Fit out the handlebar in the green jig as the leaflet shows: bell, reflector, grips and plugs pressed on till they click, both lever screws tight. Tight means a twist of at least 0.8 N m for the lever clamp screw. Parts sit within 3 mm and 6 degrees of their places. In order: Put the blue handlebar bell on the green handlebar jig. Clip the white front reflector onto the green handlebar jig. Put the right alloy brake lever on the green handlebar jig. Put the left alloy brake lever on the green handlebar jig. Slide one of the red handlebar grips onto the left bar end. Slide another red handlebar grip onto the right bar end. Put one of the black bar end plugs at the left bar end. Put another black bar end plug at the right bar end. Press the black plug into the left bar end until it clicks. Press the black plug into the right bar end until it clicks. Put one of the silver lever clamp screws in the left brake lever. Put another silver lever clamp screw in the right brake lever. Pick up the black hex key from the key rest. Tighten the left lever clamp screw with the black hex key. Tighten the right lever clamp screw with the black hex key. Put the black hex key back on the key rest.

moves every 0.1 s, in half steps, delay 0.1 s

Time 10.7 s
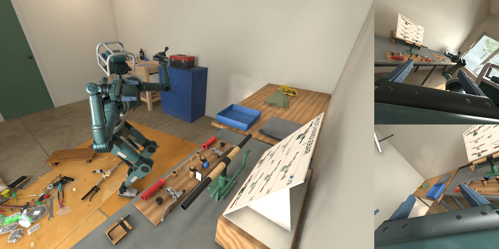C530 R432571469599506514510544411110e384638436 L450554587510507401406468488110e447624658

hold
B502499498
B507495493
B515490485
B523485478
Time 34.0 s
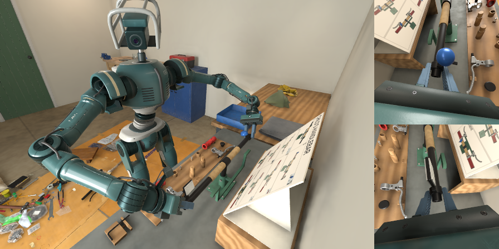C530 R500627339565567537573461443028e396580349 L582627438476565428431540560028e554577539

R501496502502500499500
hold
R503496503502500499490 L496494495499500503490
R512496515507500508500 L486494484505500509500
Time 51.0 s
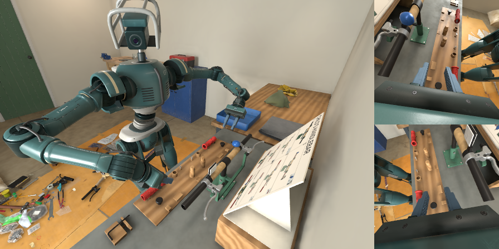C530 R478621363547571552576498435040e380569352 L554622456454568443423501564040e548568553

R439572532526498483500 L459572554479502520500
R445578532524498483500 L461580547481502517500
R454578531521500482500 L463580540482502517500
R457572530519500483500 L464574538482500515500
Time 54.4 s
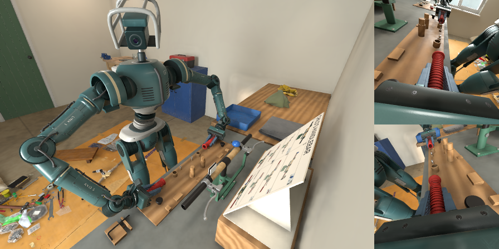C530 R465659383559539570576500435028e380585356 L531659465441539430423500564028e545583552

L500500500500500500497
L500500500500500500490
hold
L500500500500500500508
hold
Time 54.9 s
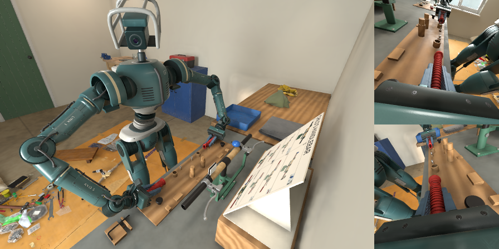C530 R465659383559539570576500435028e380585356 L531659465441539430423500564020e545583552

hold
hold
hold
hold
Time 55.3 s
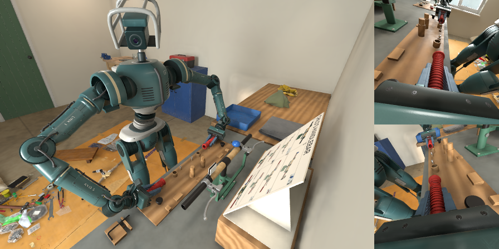C530 R465659383559539570576500435028e380585356 L531659465441539430423500564028e545583552

hold
R502482499 L502482499
R501462497 L504462499
R502452489497500497500 L511452501497500497500
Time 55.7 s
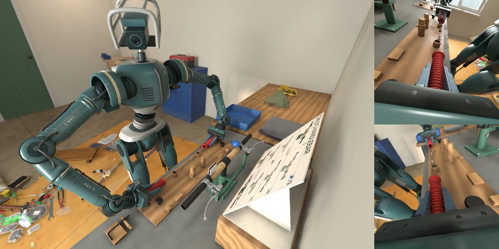C530 R465658383559539570576500436028e379584356 L531658465441539430423500564028e545582553

R505450477493500492500 L523452500493500492500
R509452452488500485500 L549454500488500485500
R514454430485500480500 L573456498485500480500
R515458414479500476500 L589460499481500475500
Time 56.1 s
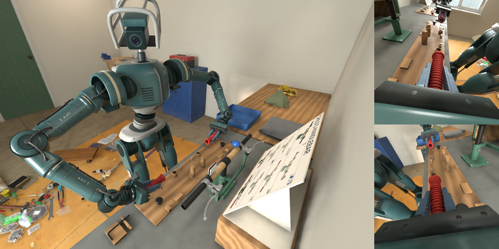C530 R466647378562539568576492436028e376579356 L536648465443539428424508564028e544576556

R517460409476500472500 L595460499478500472500
R517460407478500472500 L597460498478500472500
R519460407478500472500 L599460498478500472500
R519462407476500472500 L597462498478500472500
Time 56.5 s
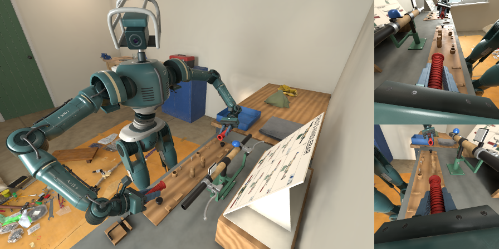C530 R470638359569537562573468439028e376577355 L556639465451539422427531561028e544575556

R519460407476500472500 L596462496478500472500
R523462407478500474500 L597464492480498473500
R532466409481502477500 L598466483481498475500e524514458
R548476420486502484500e564520482 L590476467487500481500
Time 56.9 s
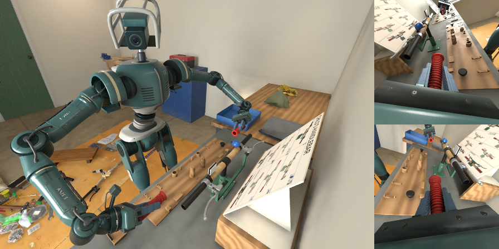C530 R473630339576533556564444447028e381579354 L576631464459535416436555554028e547577552

R559486431492500490500 L577486454492500490500
R554494449 L558494454
R540500469 L539500465
R521500486 L517500481
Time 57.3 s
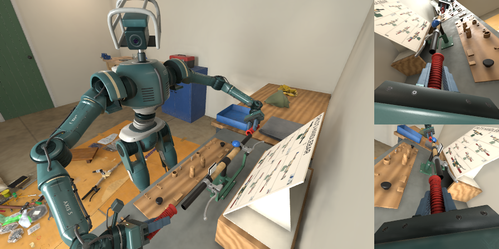C530 R484626325579530554558436450028e396584350 L593628456462532414442564550028e553582538

R507500495498502501500 L504500494
hold
hold
hold
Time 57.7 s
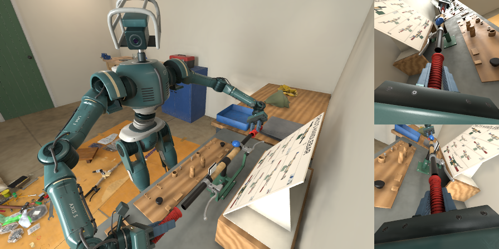C530 R487626323579530553558436451028e400585350 L595627453462532413441564550028e554582534

hold
R503500503 L495496498498500501500
R508500506 L490494495496500501500
R511500509 L489492493496500501500
R510500509 L489492491497500503500
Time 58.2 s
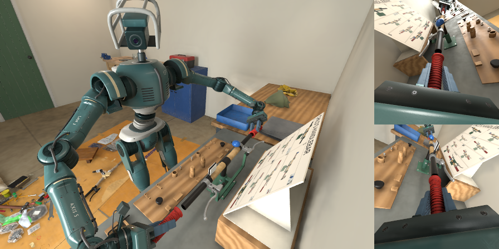C530 R488626324579530553558436450028e400585350 L594627453462531413441564549028e554582535

R510500511 L488494489
R510500511 L487498486
R513500513 L487498486
R513498514 L488500485
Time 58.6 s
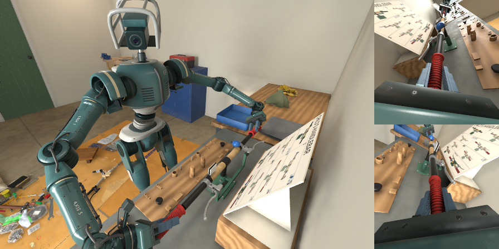C530 R490626326579530553558436450028e400585350 L592626451461529413440564548028e553582536

R512498515 L489500487
R512500515 L488500485
R514500516 L490500489
R514500516 L493500492
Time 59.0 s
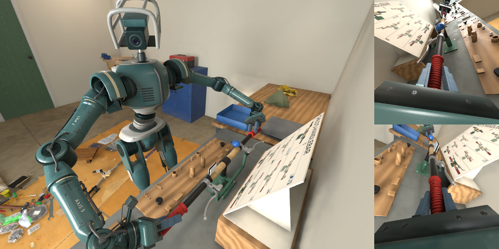C530 R491626328579531553558436450029e399585350 L589626448462530413440564548029e553582537

R515500518 L496500495
R515500518502498499496 L496500495
R510500509502498499509 L497500497
R503500503 L497500497
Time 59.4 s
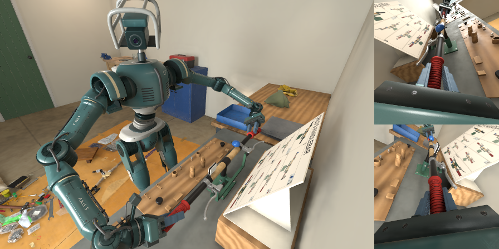C530 R494626330579530553558436450030e399585350 L588626446461529413440564548029e553582537

R501500502500500500500
hold
R499500498500500500509
R500500500500500500500
